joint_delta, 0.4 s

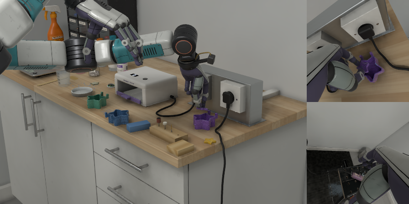R joints 116 24 -77 102 -101 100 -104, 498 1 341, 0 0 -100, 100 0 0, 93, tips 15 -10 122, 21 103 119, 4 105 123, -13 105 119, -28 101 98. L joints 78 40 -56 52 45 -94 70, 656 434 73, -12 -25 -96, -38 -88 28, 0, tips 23 -53 116, 21 -84 123, 7 -36 87, -9 -32 81, -18 -32 72. Torso joints 403. Camera 721 -1047 627, -12 93 -34, 99 12 -3

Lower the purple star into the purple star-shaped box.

R499500500499500500499500 L502493500486497508499500t500498499i500503500m500500501r500500500l500500500
